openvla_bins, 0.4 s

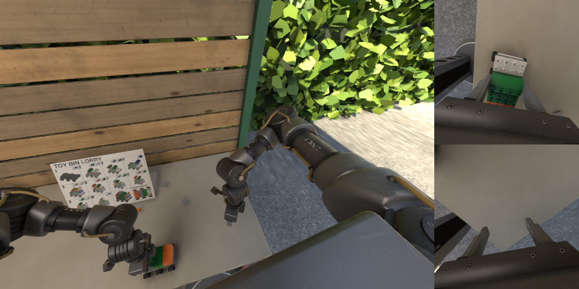R 64 306 639, 0 72 70, 27 -67 69, 78. L -265 449 573, 0 72 69, -23 -67 70, 63. Base. Camera 816, 0 -72 -70

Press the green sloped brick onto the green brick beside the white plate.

128 128 128 128 128 128 180 129 133 131 128 128 128 120 128 128 128
